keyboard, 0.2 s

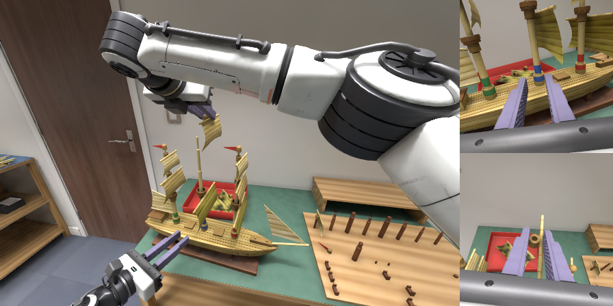R -64 96 484, 26 51 82, 96 -2 -30, 23. L -159 482 407, 55 9 83, 83 0 -56, 30. Base. Camera 623, 0 40 92, 100 0 0

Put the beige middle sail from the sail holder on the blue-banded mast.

R> a23 f20 w5 x23
